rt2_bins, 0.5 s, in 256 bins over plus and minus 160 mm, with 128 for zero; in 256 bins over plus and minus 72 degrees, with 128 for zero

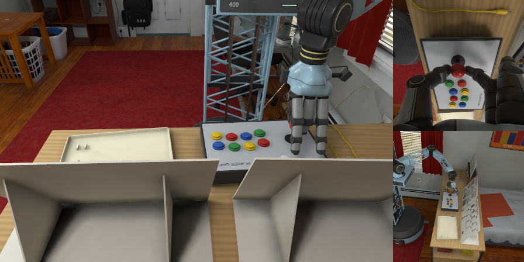R 683 88 105, 0 -1 -100, 100 5 0, 27, tips 0 -27 175, 30 103 174, 0 23 177, -30 101 173. Camera 1319 -152 537, -81 -3 -59, -4 100 0

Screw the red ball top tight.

0 127 128 128 129 128 50 236 128 128 128 128 128 128 128 128 128 128 126 129
